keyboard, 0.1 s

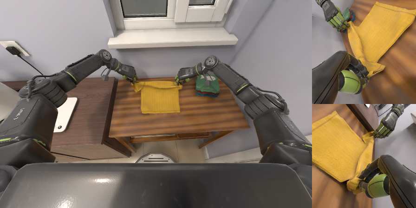R 160 526 496, -12 97 23, -99 -13 3, 0, tips 16 43 123, 21 57 125, 4 54 124, -12 51 122, -27 53 109. L -163 525 513, 0 97 23, -100 -1 5, 0, tips 15 -44 122, 21 -57 126, 4 -52 124, -12 -51 122, -27 -53 109. Base. Head 0 57. Camera 597, 0 84 54, 100 0 0

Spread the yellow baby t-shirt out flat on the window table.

R> a1 f3 s4 k1 L> a1 f3 s5 k1 e1
